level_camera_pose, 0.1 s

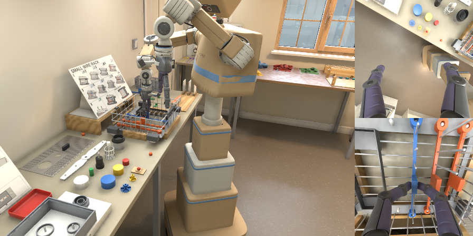R -162 640 1392, -1 100 -5, -30 -5 -95, 5, tips 0 -10 145, 0 11 146. L -39 328 862, 0 100 0, -22 0 98, 126, tips 0 75 146, 0 -74 147. Base. Camera 725, 1 43 90, 100 -3 0
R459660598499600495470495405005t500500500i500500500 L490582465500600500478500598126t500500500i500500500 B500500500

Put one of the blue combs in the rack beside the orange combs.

R459661598499600495470495405000t500524486i500464476
